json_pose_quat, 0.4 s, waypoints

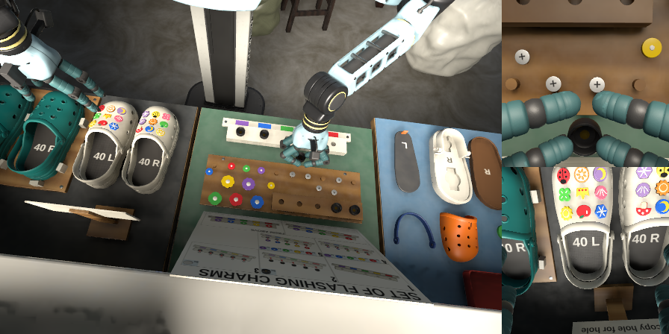R 465 -210 240, 0 0 -100, 0 100 0, 112, tips 19 -66 131, 19 66 131, -19 66 131, -19 -66 131. L 454 324 64, 34 3 -94, 5 -100 -1, 6, tips 19 12 107, 19 -11 107, -19 -16 109, -19 16 109. Base. Camera 735 189 710, -36 0 -93, -15 99 6
{"right": {"position": [0.465, -0.210, 0.240], "rotation": [0.002, 0.000, -1.000, 0.000], "gripper": 0.112, "thumb": [0.019, -0.066, 0.131], "index": [0.019, 0.066, 0.131], "middle": [-0.019, 0.066, 0.131], "ring": [-0.019, -0.066, 0.131]}, "left": {"position": [0.454, 0.324, 0.064], "rotation": [0.010, -0.984, -0.022, -0.175], "gripper": 0.006, "thumb": [0.019, 0.012, 0.107], "index": [0.019, -0.011, 0.107], "middle": [-0.019, -0.016, 0.109], "ring": [-0.019, 0.016, 0.109]}, "base": [0.000, 0.000, 0.000]}

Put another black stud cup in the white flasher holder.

{"right": {"position": [0.465, -0.211, 0.240], "rotation": [0.001, 0.000, -1.000, 0.000]}, "left": {"position": [0.388, 0.288, 0.051], "rotation": [0.005, -0.986, -0.023, -0.168], "thumb": [0.019, 0.012, 0.108], "index": [0.019, -0.010, 0.107], "middle": [-0.019, -0.011, 0.107], "ring": [-0.019, 0.011, 0.107]}}
